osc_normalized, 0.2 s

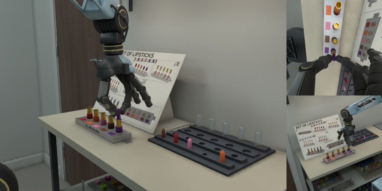R 530 170 98, 7 0 -100, 100 -4 7, 8, tips 0 -17 175, 30 106 171, 0 14 178, -30 106 171. Camera -8 -517 327, 67 71 -21, 73 -69 0

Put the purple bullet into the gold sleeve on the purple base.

[0.000, -0.004, -0.034, 0.000, 0.000, 0.000, 1.00, 0.000, 0.000, 0.000, 0.000, 0.000, 0.000, 0.000, 0.000, 0.000, 0.000, 0.000, 0.000]
